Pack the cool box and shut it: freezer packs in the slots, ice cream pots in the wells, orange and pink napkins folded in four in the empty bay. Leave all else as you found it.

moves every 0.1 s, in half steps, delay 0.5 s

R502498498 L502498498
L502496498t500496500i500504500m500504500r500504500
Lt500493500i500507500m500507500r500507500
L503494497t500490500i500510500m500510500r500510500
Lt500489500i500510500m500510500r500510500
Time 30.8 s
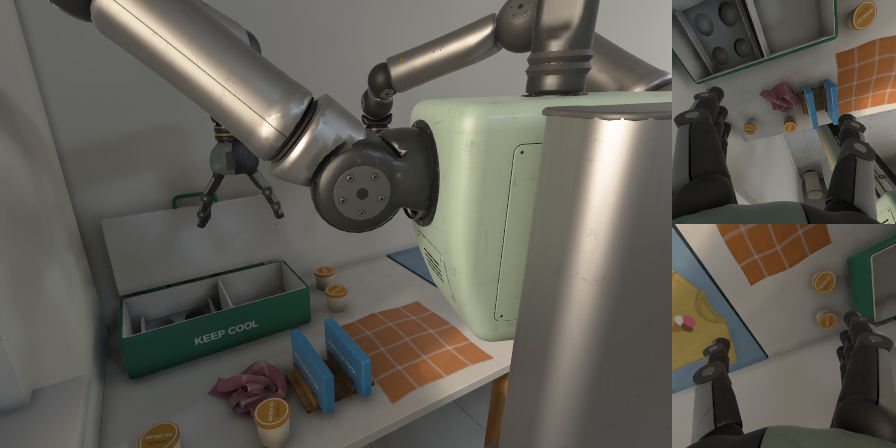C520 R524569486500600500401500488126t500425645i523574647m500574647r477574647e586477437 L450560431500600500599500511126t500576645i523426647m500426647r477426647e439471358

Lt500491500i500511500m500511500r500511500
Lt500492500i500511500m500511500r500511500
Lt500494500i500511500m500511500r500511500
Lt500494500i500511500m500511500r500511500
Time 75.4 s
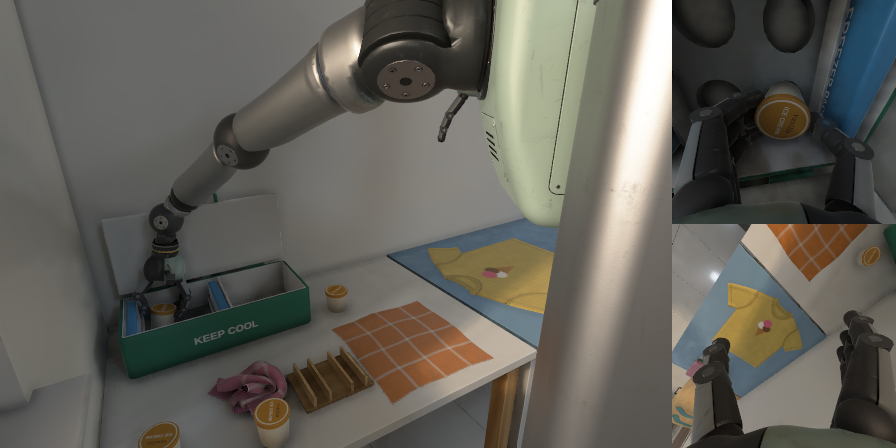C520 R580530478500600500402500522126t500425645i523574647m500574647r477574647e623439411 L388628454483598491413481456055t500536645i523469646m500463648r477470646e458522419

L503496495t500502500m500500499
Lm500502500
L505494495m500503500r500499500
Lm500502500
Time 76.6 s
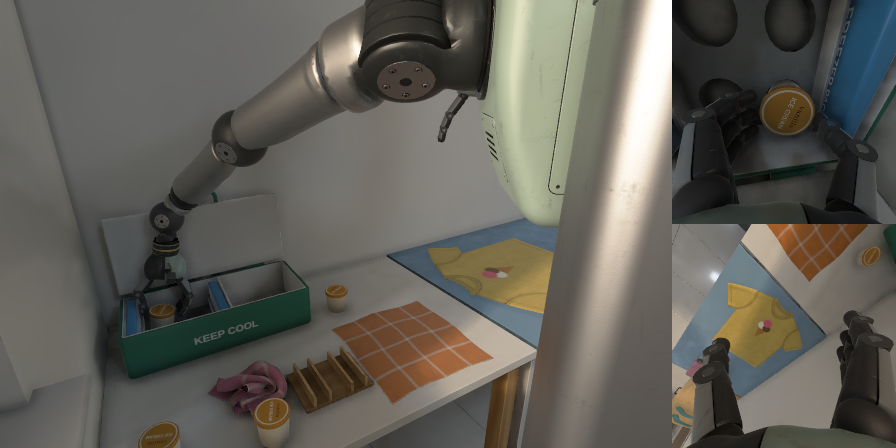C520 R580530478500600500402500522126t500425645i523574647m500574647r477574647e623439411 L389627454483598491413481456063t500542645i523462646m500461646r477462646e457520418

L599474515503486497500
L609496517503484495500
L611504518503484495500
L607506517503484495500m500499500
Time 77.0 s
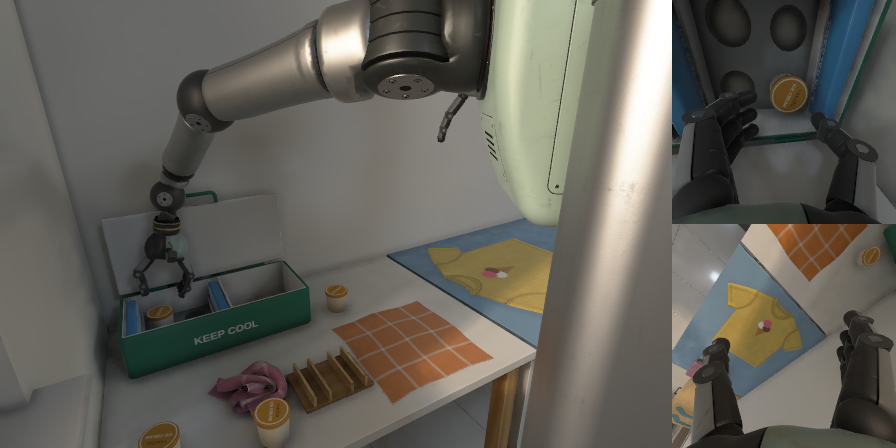C520 R580530478500600500402500522126t500425645i523574647m500574647r477574647e623439411 L392612455483598492413481455063t500542645i523461646m500460646r477461646e447503411

L609504515503486495500
L609504515503486495500
L609504517505484495500
L609504517505484495500e514502532
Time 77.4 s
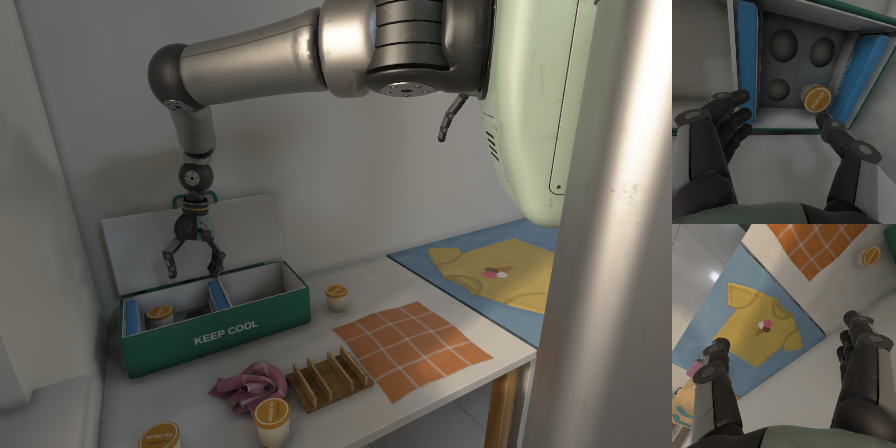C520 R580530478500600500402500522126t500425645i523574647m500574647r477574647e623439411 L412604459486599492417484447076t500548645i523454646m500454647r477454646e442496403

L609504517503486495500
L608502519503486495500
L609504515503484497500
L609504517505484497500
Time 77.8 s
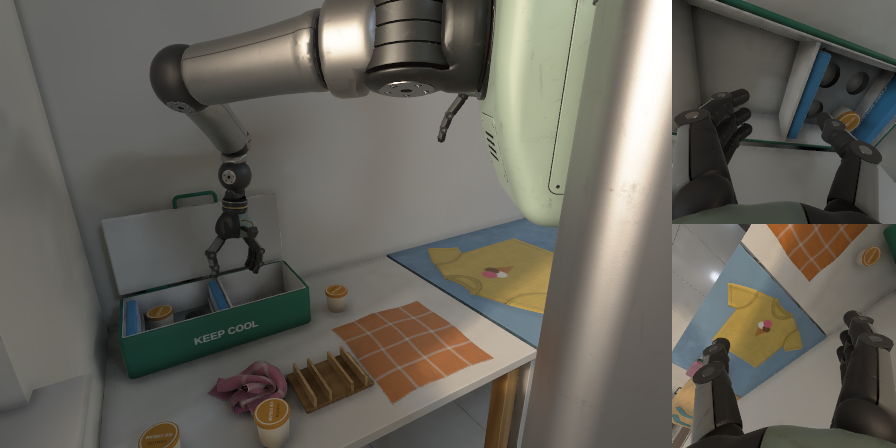C520 R580530478500600500402500522126t500425645i523574647m500574647r477574647e623439411 L436605464490599493423488438077t500548645i523453646m500453647r477453646e443497404

L608504519505484495500
L609504517505484495500
L607504517505486495500
L593502514505488495500e536512542
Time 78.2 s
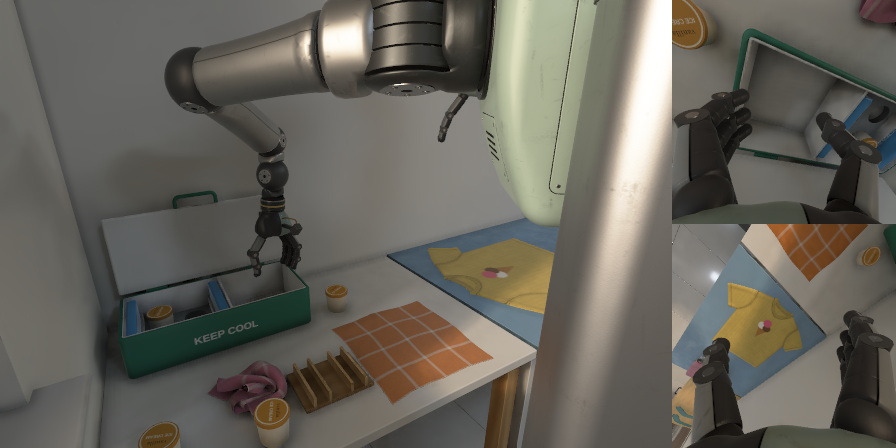C520 R580530478500600500402500522126t500425645i523574647m500574647r477574647e623439411 L460607468494600495430492429077t500548645i523453646m500453647r477453646e446497411

L568500508503490497500e528504533
L540500504
hold
hold
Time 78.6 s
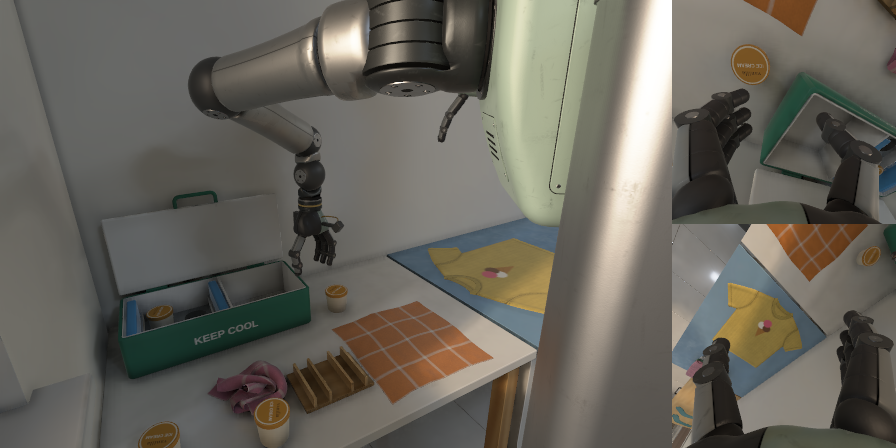C520 R580530478500600500402500522126t500425645i523574647m500574647r477574647e623439411 L484608472497600498439497421077t500548645i523453646m500453647r477453646e452501419

L501498496
hold
hold
hold
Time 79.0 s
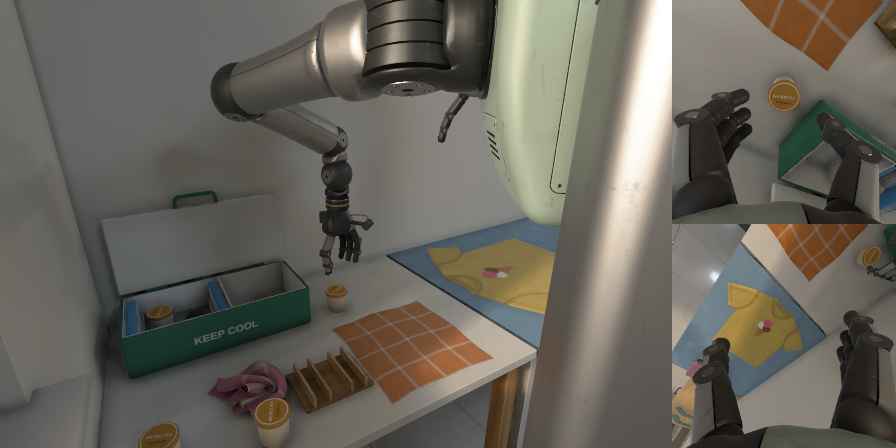C520 R580530478500600500402500522126t500425645i523574647m500574647r477574647e623439411 L499609475500600499445499416077t500548645i523453646m500453647r477453646e457502426

hold
hold
L498498500
hold
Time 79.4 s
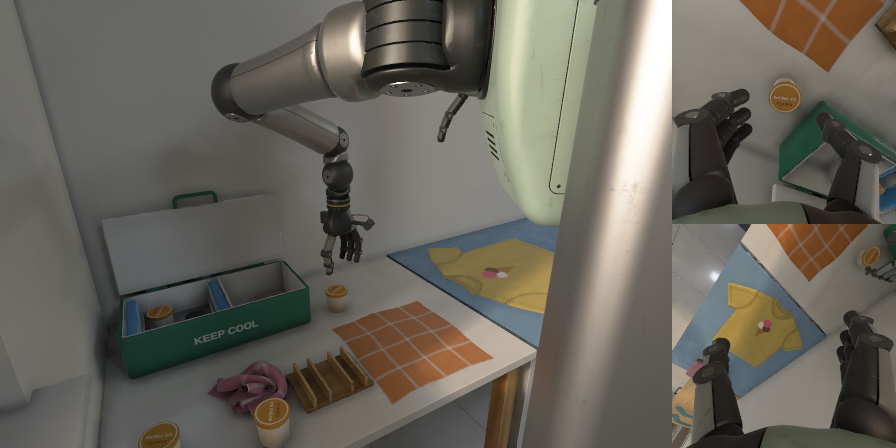C520 R580530478500600500402500522126t500425645i523574647m500574647r477574647e623439411 L500609475500600499445500416077t500548645i523453646m500453647r477453646e458502426

hold
hold
L498516498500492500500
L494538499500486500500
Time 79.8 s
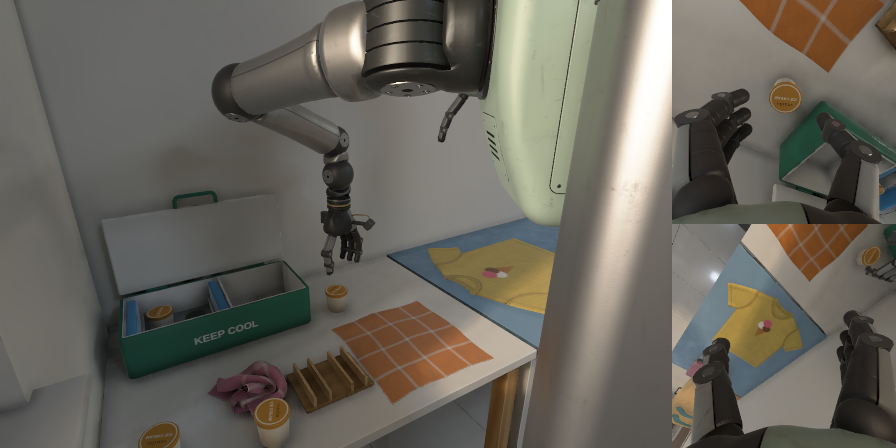C520 R580530478500600500402500522126t500425645i523574647m500574647r477574647e623439411 L500609475500600499445500417077t500548645i523453646m500453647r477453646e458502426

L489556502502482500500
L487564501502478500500
L490558500500482500500
L496548499t500498500i500502500m500502500r500502500
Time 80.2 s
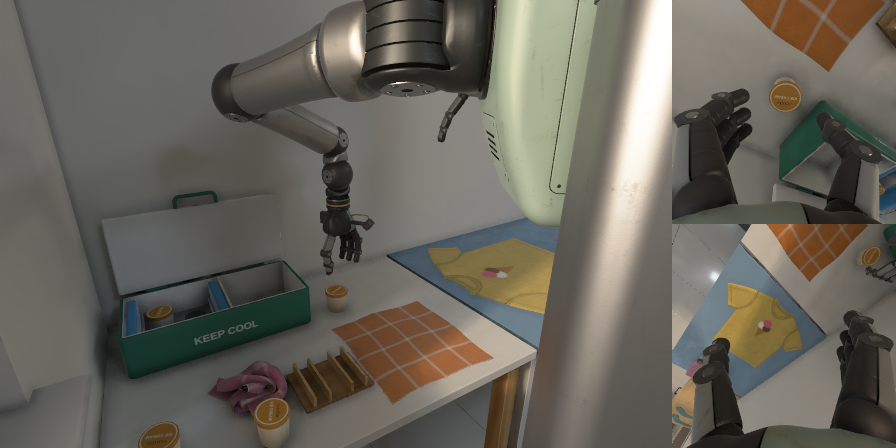C520 R580530478500600500402500522126t500425645i523574647m500574647r477574647e623439411 L499609476500600499446500416077t500548645i523453646m500453647r477453646e458502426

L500538498502498500500t500495500i500506500m500505500r500506500
L501532496t500492500i500509500m500509500r500509500
L501518496t500489500i500511500m500511500r500511500
L500504498t500489500i500512500m500512500r500512500
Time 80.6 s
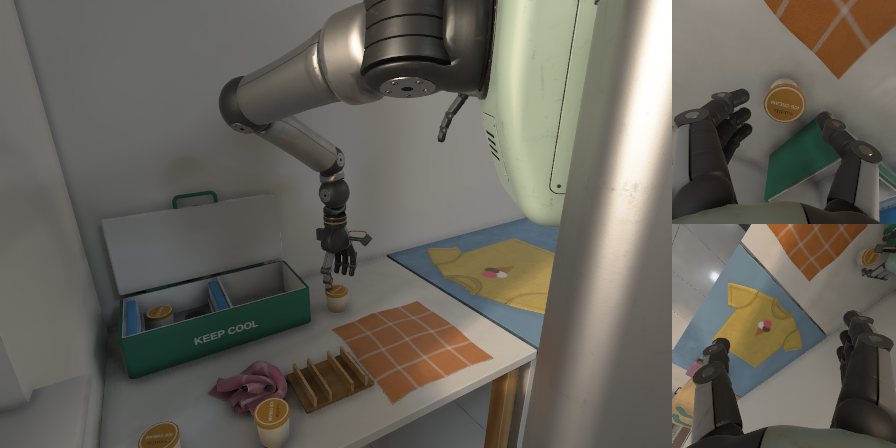C520 R580530478500600500402500522126t500425645i523574647m500574647r477574647e623439411 L497622476500600499458499409077t500548645i523453646m500453647r477453646e460508427

Lt500499500i500501500m500501500r500500501
Lt500497499i500501500m500501500r500501500
Lt500494499i500501500m500503500r500501500
Lt500491498i500503499m500505499r500504499
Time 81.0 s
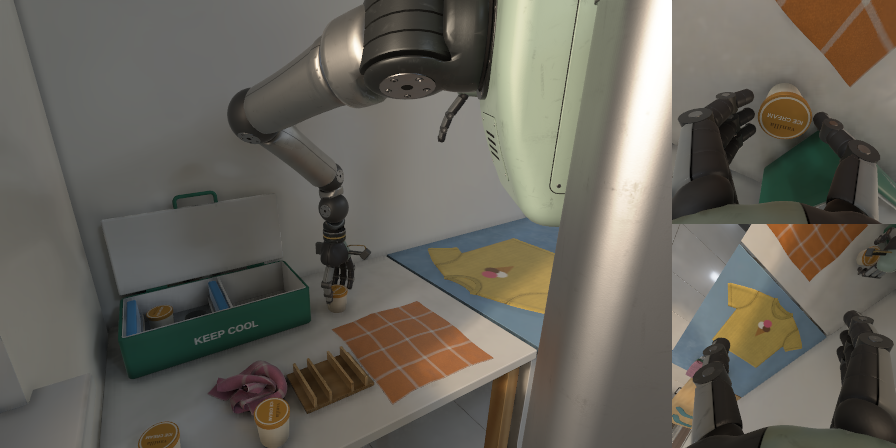C520 R580530478500600500402500522126t500425645i523574647m500574647r477574647e623439411 L496631476500600500461500408066t500543645i523460646m500459647r477460646e463512428

L503494497t500492499i500503500
L503472497t500491499i500505500m500509499r500505500
L502444498m500510499e488472497
L502414498t500492499i500505500m500512499r500504500e481458494
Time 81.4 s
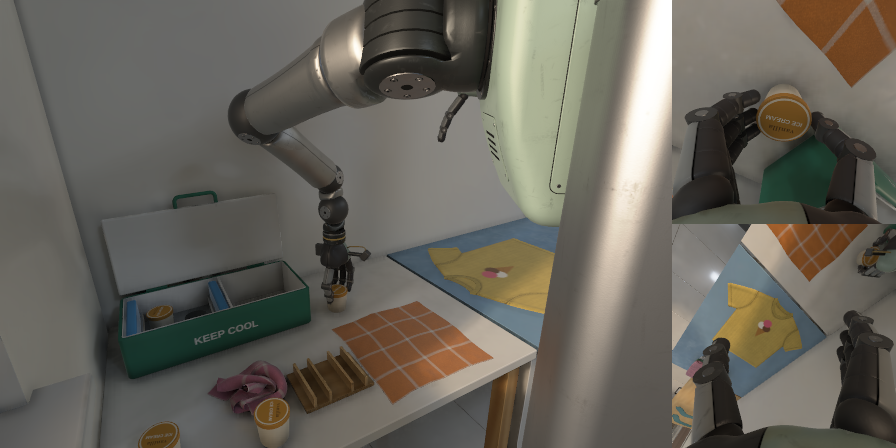C520 R580530478500600500402500522126t500425645i523574647m500574647r477574647e623439411 L496631476500600500460500408057t500538645i523465646m500464647r477465647e463513428

L501394496t500491499r500503500e476452489
L490390492
L474398486
L446426474495510503500
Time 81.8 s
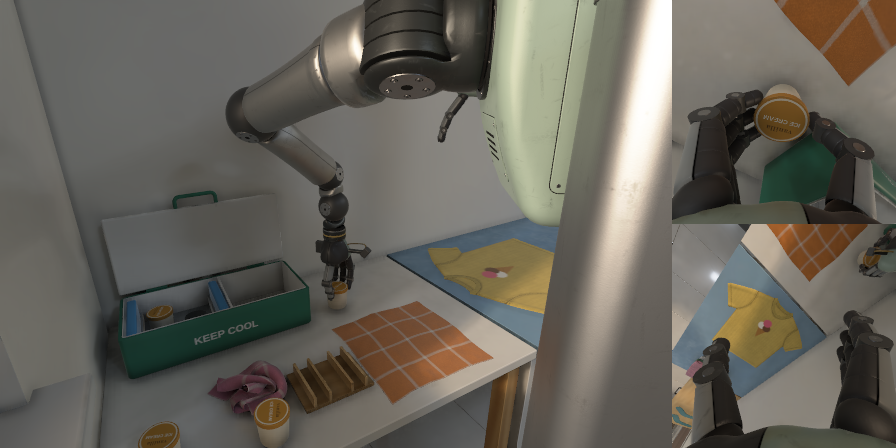C520 R580530478500600500402500522126t500425645i523574647m500574647r477574647e623439411 L496628476500600500460500408053t500534644i523469646m500463647r477469646e462512428

L420452464492520507500
L405482455491522506500
L401498454492522507500
L401504454492522507500
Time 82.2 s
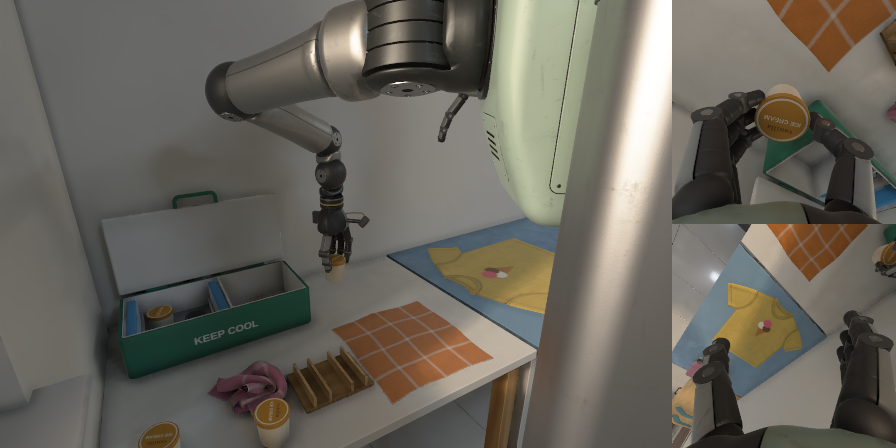C520 R580530478500600500402500522126t500425645i523574647m500574647r477574647e623439411 L495606476500600500460501408053t500535645i523470646m500464647r477471646e456502424

L401504454492520507500
L402504452492520507500
L404504453494520507500
L400504452494522507500
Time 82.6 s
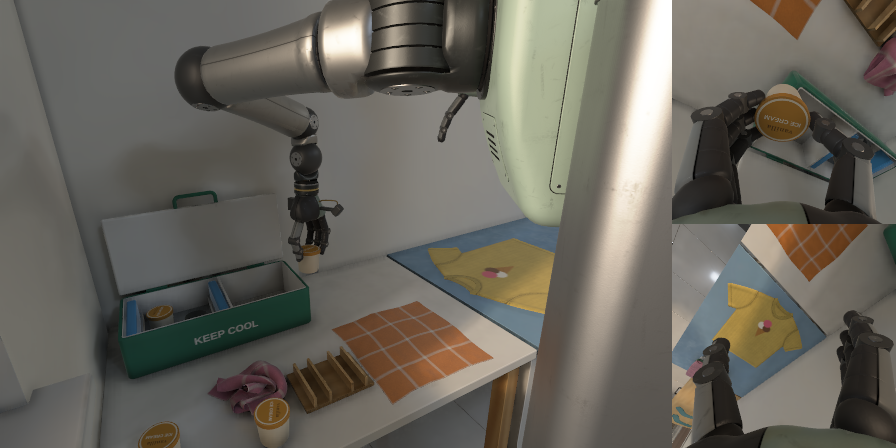C520 R580530478500600500402500522126t500425645i523574647m500574647r477574647e623439411 L476598468496600496448494415053t500535645i523470646m500464647r477471646e448496414

L399502454494522507500
L401504454492522507500
L403504455492520507500
L403502455494520507500
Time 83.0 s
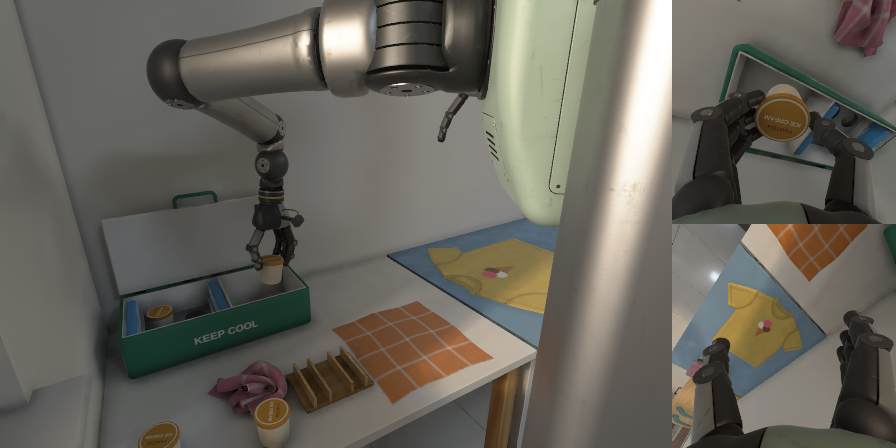C520 R580530478500600500402500522126t500425645i523574647m500574647r477574647e623439411 L454599458491599492436488424053t500535645i523470646m500464647r477471646e442495403

L399502454494522507500
L404502453495522505500
L409502456495520505500
L428502464495514505500
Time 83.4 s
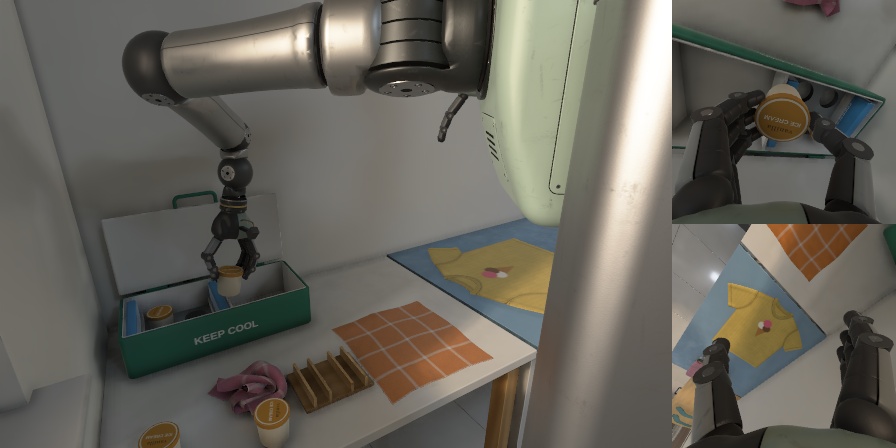C520 R580530478500600500402500522126t500425645i523574647m500574647r477574647e623439411 L432601448484598489425481437053t500535645i523470646m500464647r477471646e438493394

L452500477497510505500
L478498487
L497496495500502500500
hold
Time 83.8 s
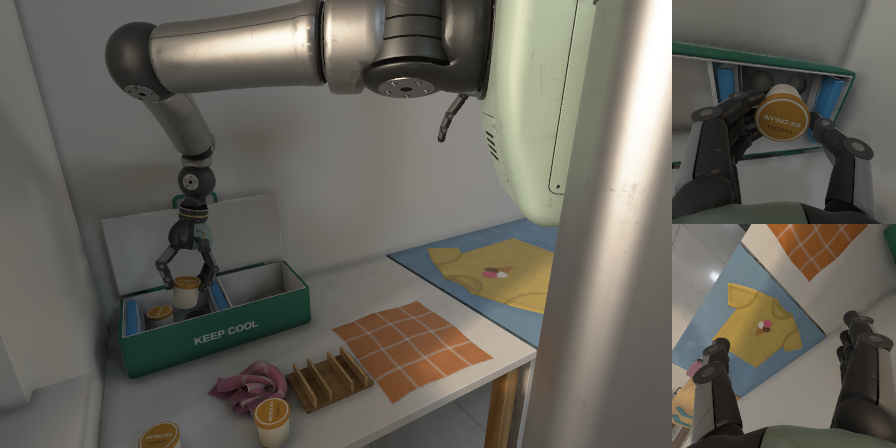C520 R580530478500600500402500522126t500425645i523574647m500574647r477574647e623439411 L409602439478597488417475450053t500535645i523470646m500464647r477471646e437491387

hold
hold
L499520496
L495544495
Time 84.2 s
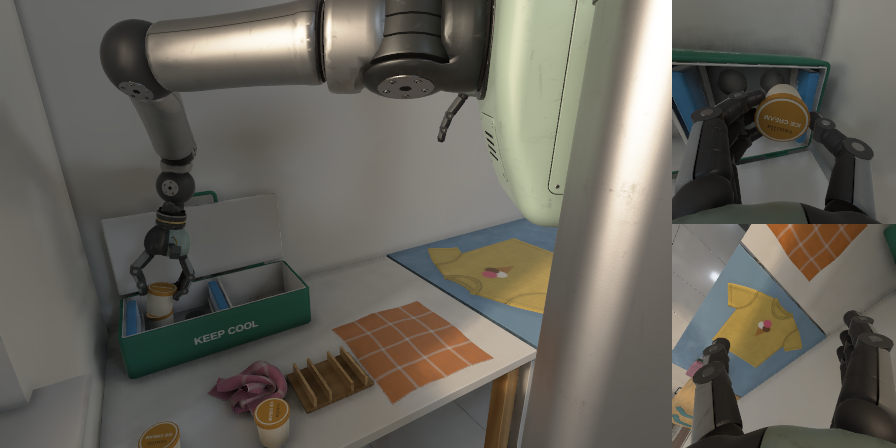C520 R580530478500600500402500522126t500425645i523574647m500574647r477574647e623439411 L400603435475596487414472456053t500535645i523470646m500464647r477471646e436491386

L495554497
L497556497
L498556498
L501550496
L503536497502500500500
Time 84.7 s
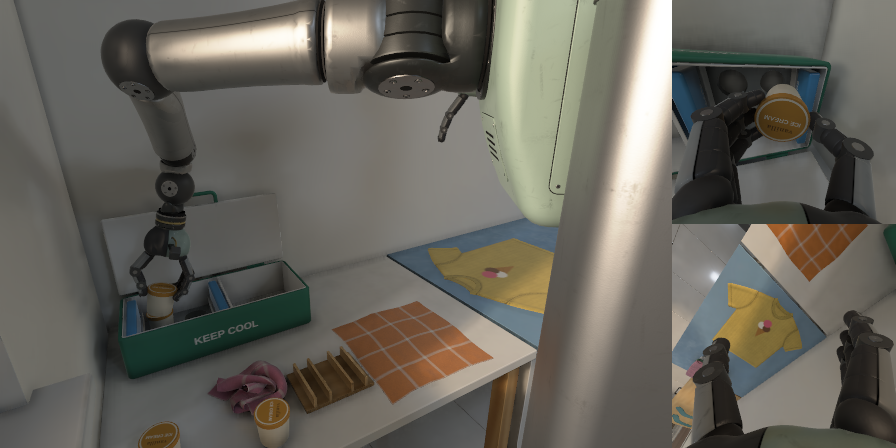C520 R580530478500600500402500522126t500425645i523574647m500574647r477574647e623439411 L400604434476596487414472457053t500535645i523470646m500464647r477471646e436491387

L503524497502500498500
L500516498503500495500
L501514496504500493500
L499512496506500493500
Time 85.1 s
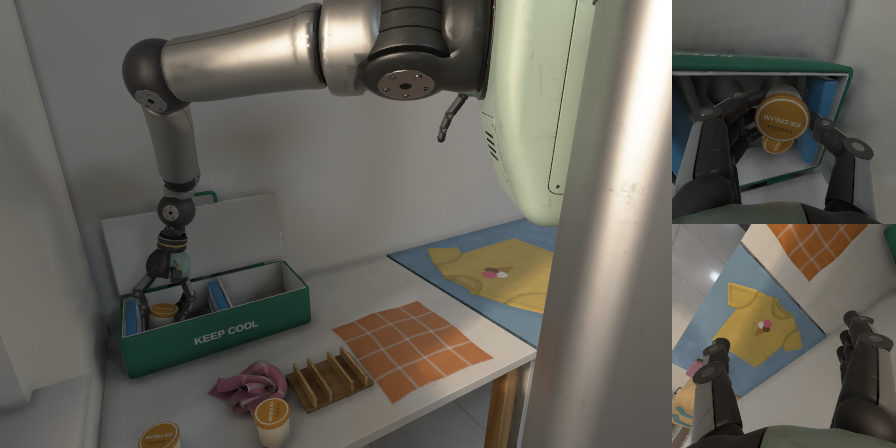C520 R580530478500600500402500522126t500425645i523574647m500574647r477574647e623439411 L399618434476596487414472457053t500535645i523470646m500464647r477471646e439496394

L501512496506500493500e503506513
L500506498503500495500
hold
hold
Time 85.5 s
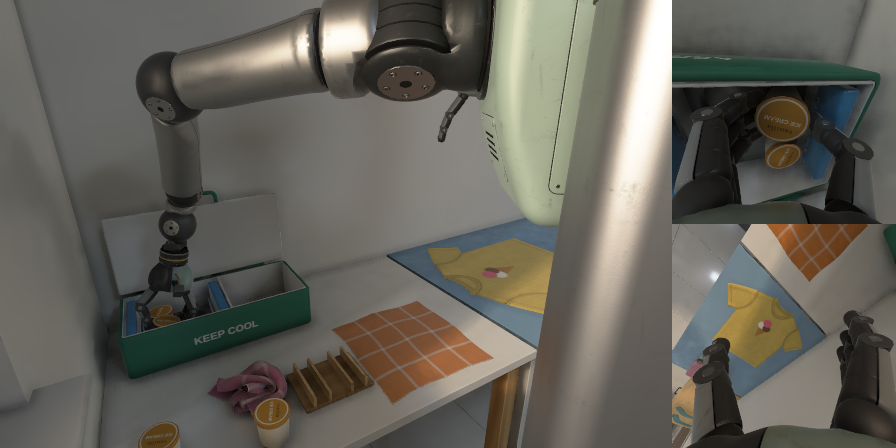C520 R580530478500600500402500522126t500425645i523574647m500574647r477574647e623439411 L399625434478597488414475456053t500535645i523470646m500464647r477471646e440500398

hold
hold
Lt500495499i500501499m500505499
L504496499t500499500i500499500m500500501r500499500
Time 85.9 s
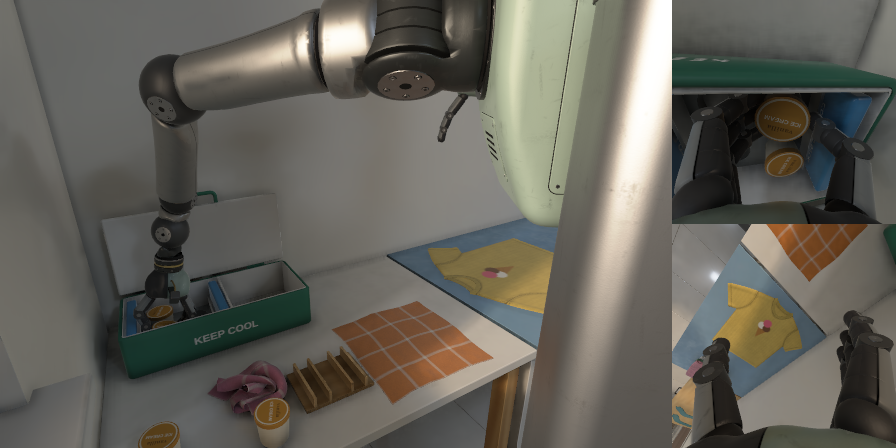C520 R580530478500600500402500522126t500425645i523574647m500574647r477574647e623439411 L398628434483598491413480455053t500535645i523471646m500464647r477471646e441500399

Lt500501500m500499500
Lm500499500
Lt500501500i500499500m500499500r500498500
Li500498500m500498500
Lt500504500i500494500m500495500r500494500
Lt500505500i500492500r500492500
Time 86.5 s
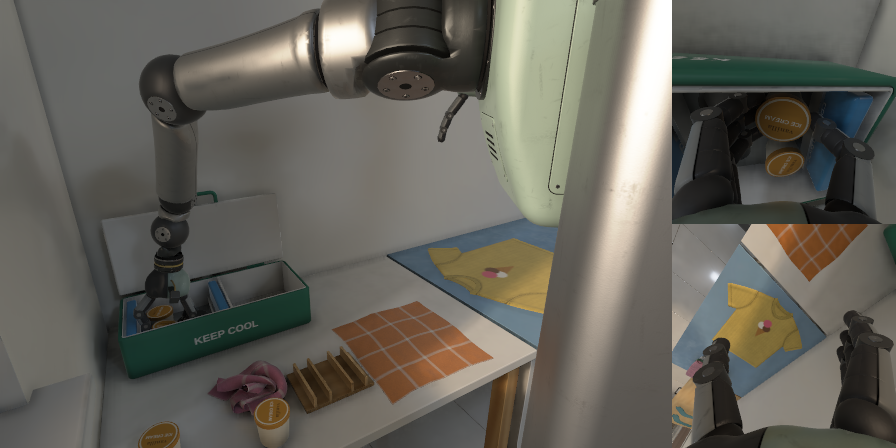C520 R580530478500600500402500522126t500425645i523574647m500574647r477574647e623439411 L398628434483598491413480456055t500536645i523470646m500463647r477471646e441500399

Lt500505500m500498499
Lt500502500m500500499r500495500
L501496496m500502499
Lm500502500
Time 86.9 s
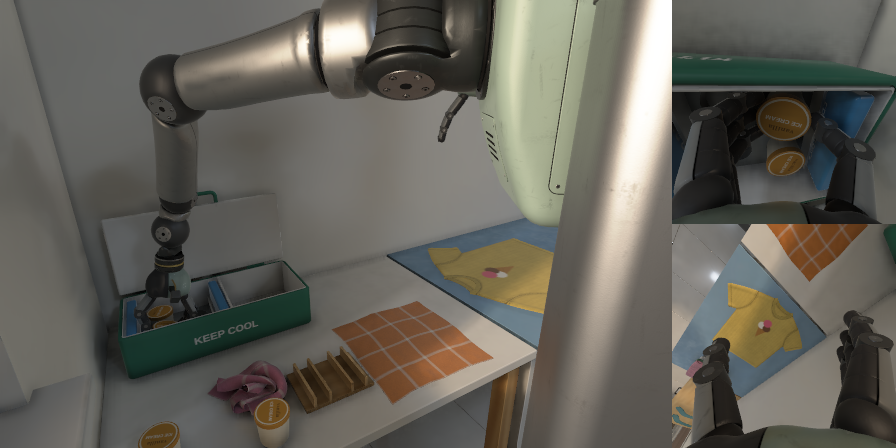C520 R580530478500600500402500522126t500425645i523574647m500574647r477574647e623439411 L399628434483598491413481456058t500538645i523469646m500462647r477469646e441500399

L502494498
hold
L504490499
L506482499
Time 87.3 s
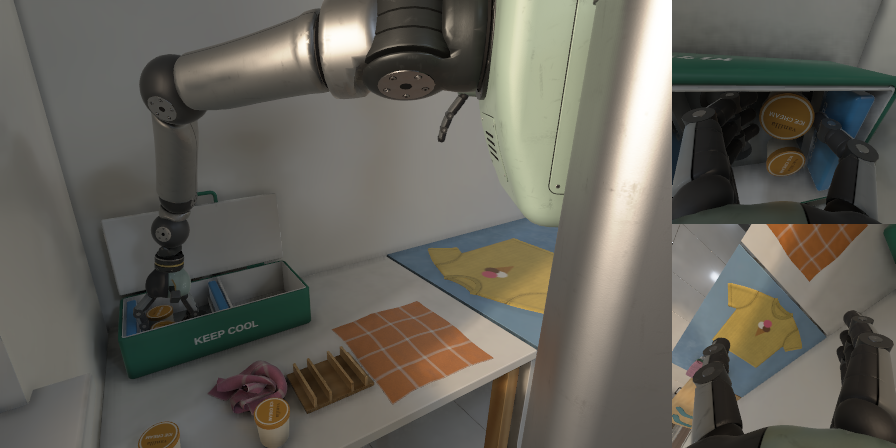C520 R580530478500600500402500522126t500425645i523574647m500574647r477574647e623439411 L399628434483598491413481456065t500542645i523462646m500459647r477462646e441500399

L508460500
L514430503
L522412494t500504500i500495500m500496500r500496500
L528408475500498498500t500507500i500492500m500492500r500492500
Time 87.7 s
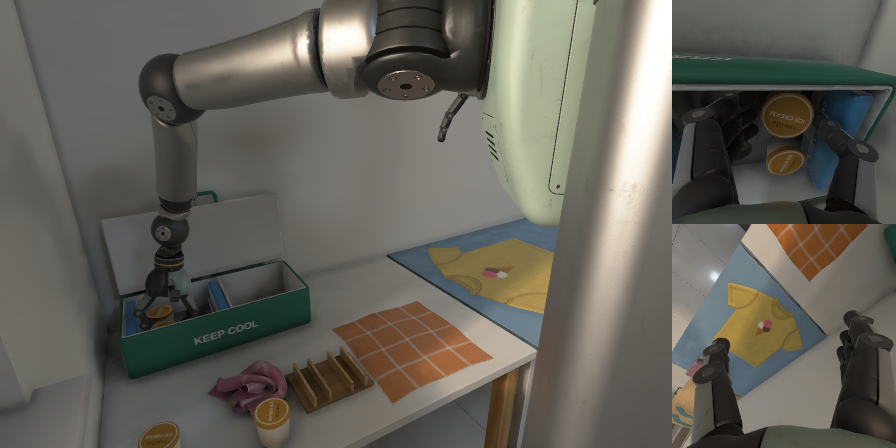C520 R580530478500600500402500522126t500425645i523574647m500574647r477574647e623439411 L399627434483598491413481456063t500542645i523462646m500461647r477461646e440500398

L532428447501496496500i500492500
L534466419503494495500t500504500
L533492401504492493500e495476411
L532502396504492493500e500480412
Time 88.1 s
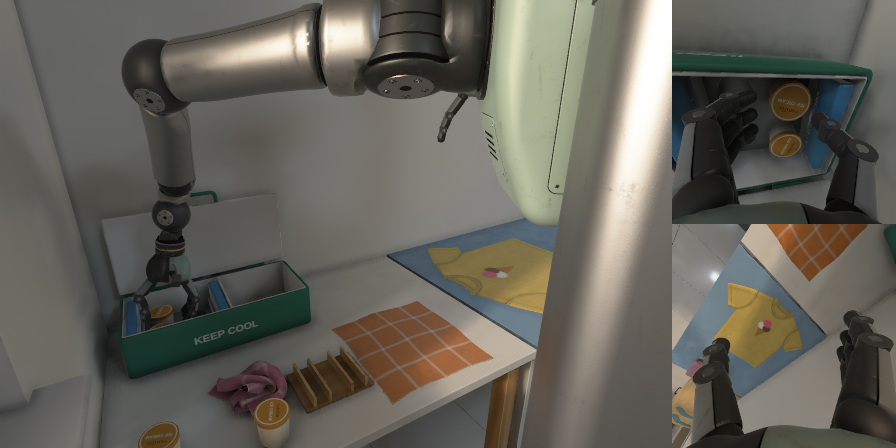C520 R580530478500600500402500522126t500425645i523574647m500574647r477574647e623439411 L401616435483598491413481456063t500542645i523462646m500461647r477461646e438496393

L532506396504492493500e505480419
L532506396504494493500e510476424
L535506395504494493500e514476423
L534506399506492493500e519482422
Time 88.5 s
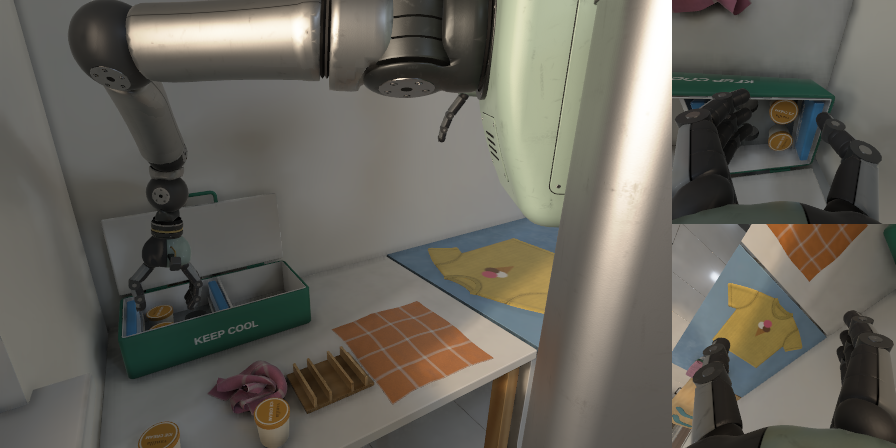C520 R580530478500600500402500522126t500425645i523574647m500574647r477574647e623439411 L407604422485599492414484453076t500548645i523454646m500454647r477454646e435488374

L532506398506492493500e522486425
L532506396504494493500e526484428
L532504398504494493500e529486433
L532504400504494493500e533486433
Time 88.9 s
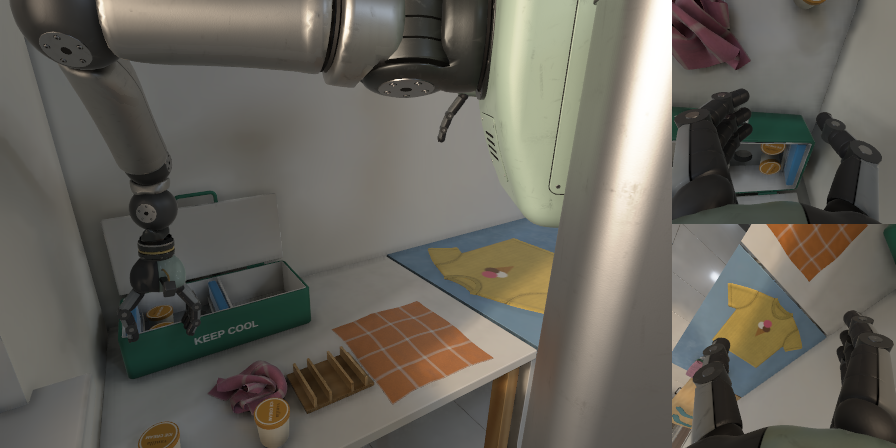C520 R580530478500600500402500522126t500425645i523574647m500574647r477574647e623439411 L414606400491599494415489448077t500548645i523453646m500454647r477454646e436482355

L529504414503494495500e527486452
L522504437503496497500e514478481
L510502461502498498500e504480501
L503500484
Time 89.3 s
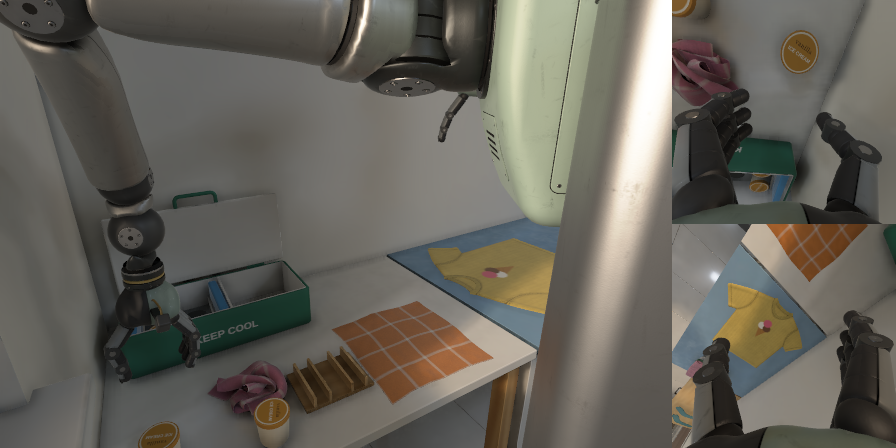C520 R580530478500600500402500522126t500425645i523574647m500574647r477574647e623439411 L421608378496600497418495443077t500548645i523453646m500454647r477454646e441478337

hold
hold
hold
hold
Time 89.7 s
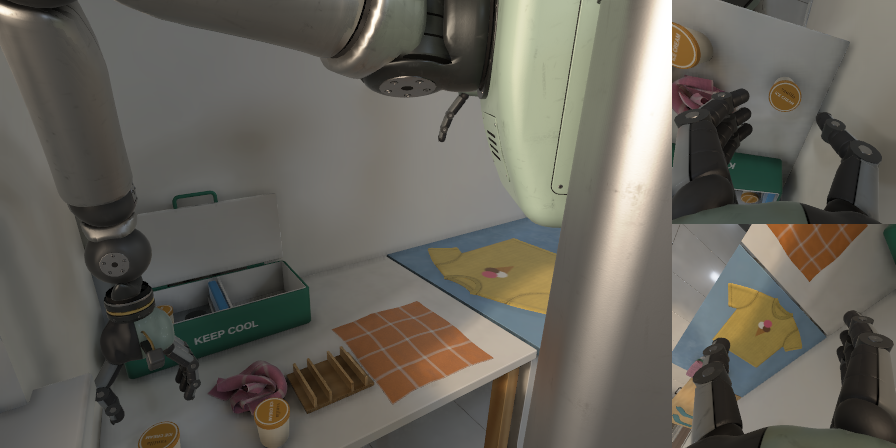C520 R580530478500600500402500522126t500425645i523574647m500574647r477574647e623439411 L426609362499600499420499440077t500548645i523453646m500454647r477454646e447474326

L500516502500494500500
L496536507500486500500
L491556512500480500500
L489566514500478500500
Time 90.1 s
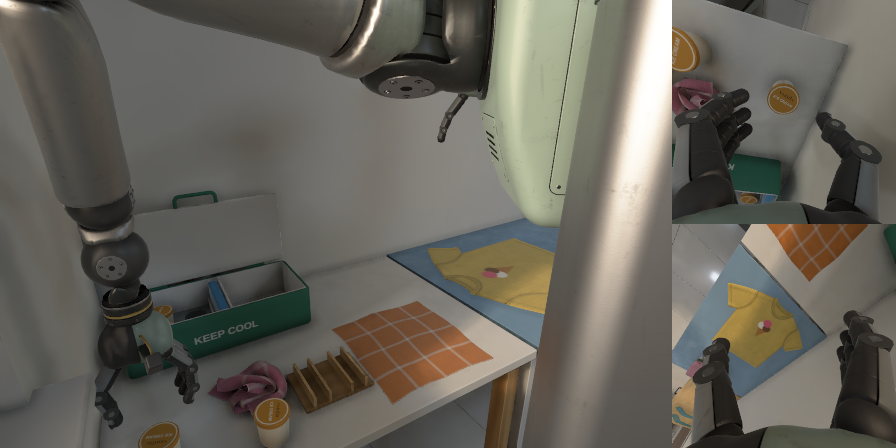C520 R580530478500600500402500522126t500425645i523574647m500574647r477574647e623439411 L426609361500600500420500440077t500548645i523453646m500454647r477454646e447472327

L492560510500484500500
L495548503500492500500t500498500i500502500m500502500r500502500
L500538498t500494500i500506500m500505500r500506500
L503532497t500491500i500509500m500509500r500509500e499534506
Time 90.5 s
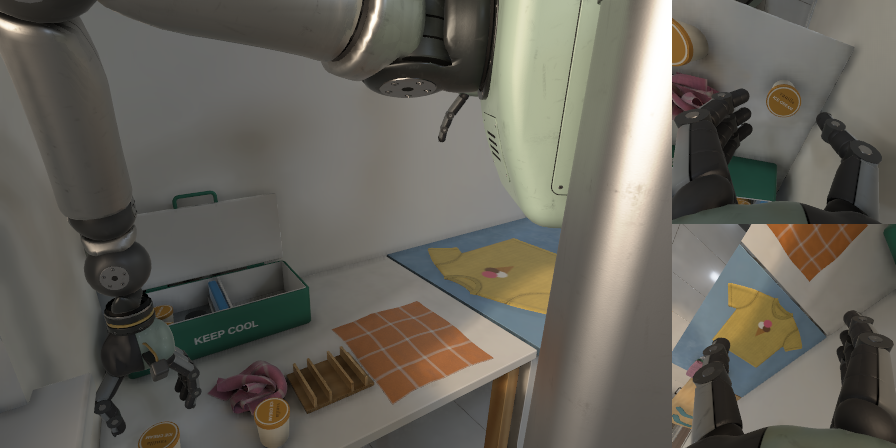C520 R580530478500600500402500522126t500425645i523574647m500574647r477574647e623439411 L426615362500600500425500434077t500548645i523453646m500454647r477454646e446476328

L502518498t500489500i500511500m500511500r500511500e500522502
L500506498t500489500i500511500m500512500r500511500
Lt500499500i500501500m500501500r500501500
Lt500498499i500499500m500500499r500499500
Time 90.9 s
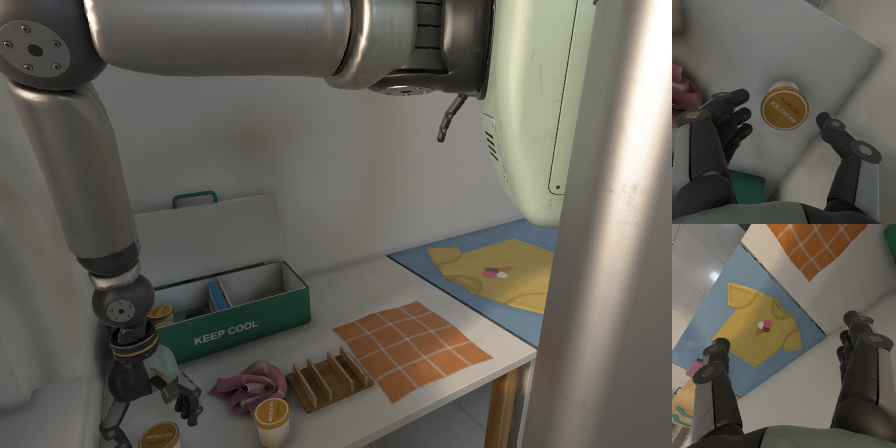C520 R580530478500600500402500522126t500425645i523574647m500574647r477574647e623439411 L424628364501600500432500427075t500548645i523454646m500454647r477454646e442488333

Lt500495499i500499500m500502500r500499500
Lt500493499i500502500m500504500r500502500
L502494498t500490498i500506499m500508499r500506499
L502474498t500491499m500509499
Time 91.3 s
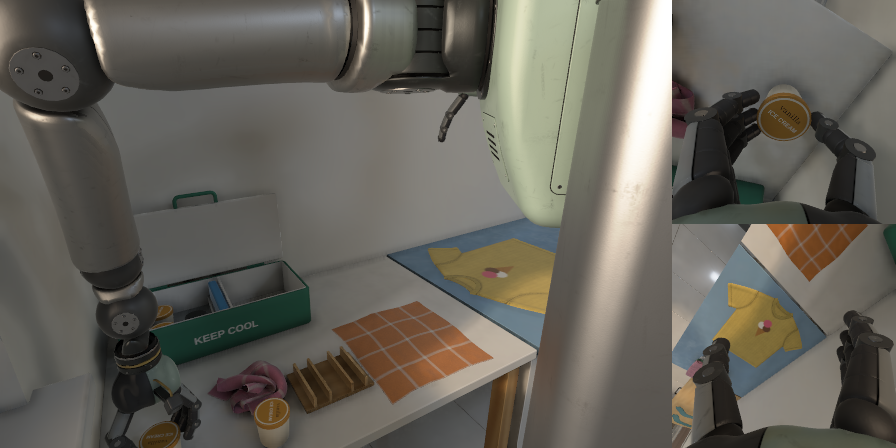C520 R580530478500600500402500522126t500425645i523574647m500574647r477574647e623439411 L424631364500600500432500427056t500538645i523466646m500464647r477466647e442492333

L501450496i500505500m500510499r500505500
L503426497500498500500t500492499i500504500m500512499r500503500
L502406498t500491499i500504500r500503500
L501398506e522430476
L497398516502500500500e518426494
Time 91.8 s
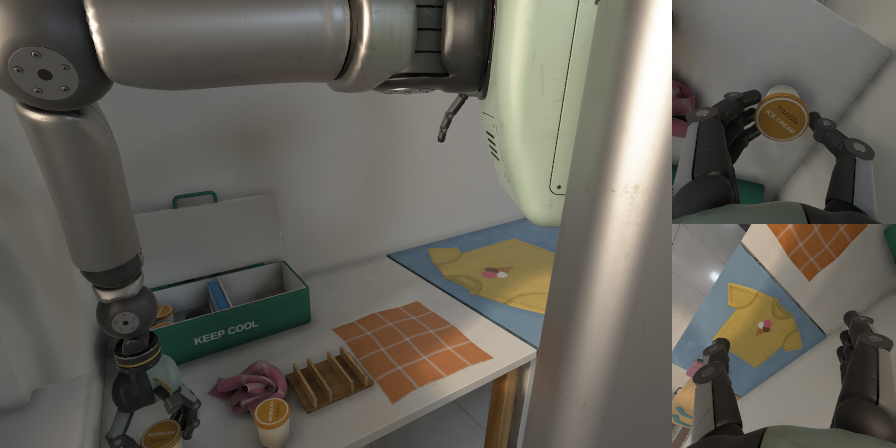C520 R580530478500600500402500522126t500425645i523574647m500574647r477574647e623439411 L424630365500600500432500427055t500535644i523467646m500462647r477468646e442492333

L491420543504494499500e504438521
L485444570507490495500
L481474590509488494500
L478494595509486496500
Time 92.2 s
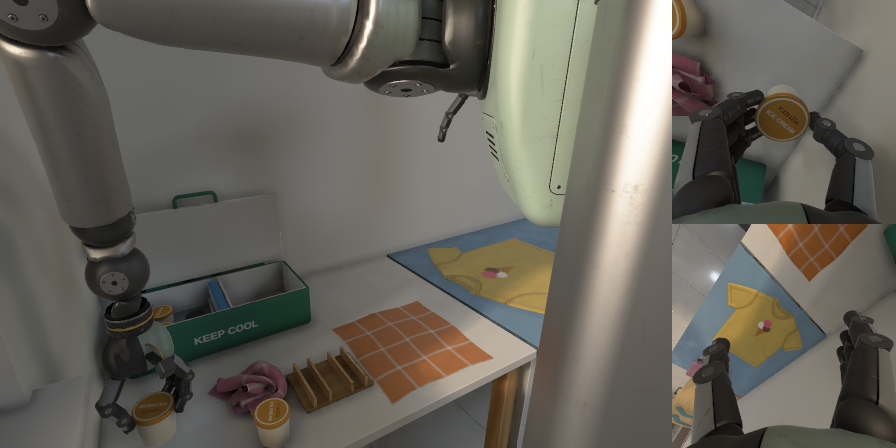C520 R580530478500600500402500522126t500425645i523574647m500574647r477574647e623439411 L424613365500600499432500427054t500536645i523469646m500464647r477471646e444480330

L477504597509486496500
L478504595509486496500
L479504598509486496500
L481504598509486496500e477540559
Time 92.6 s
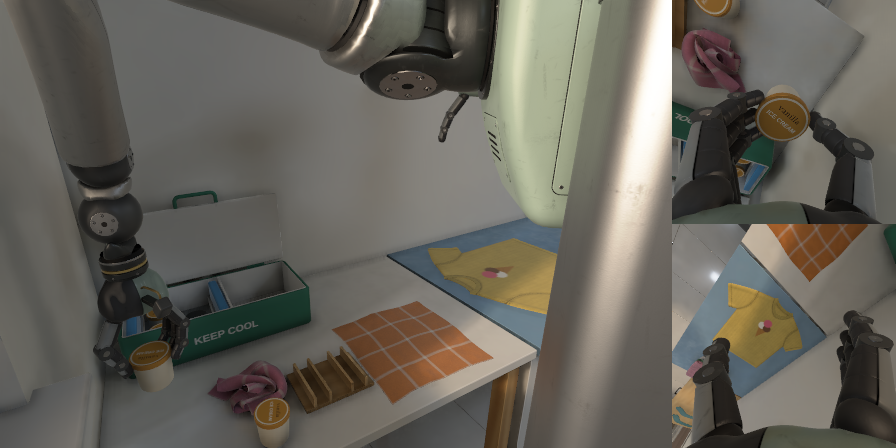C520 R580530478500600500402500522126t500425645i523574647m500574647r477574647e623439411 L421598376502600503436504423054t500536645i523469646m500464647r477471646e446467332

L479504598509486496500e480544555
L477504597509486496500
L478504595509488496500
L479506598509488496500
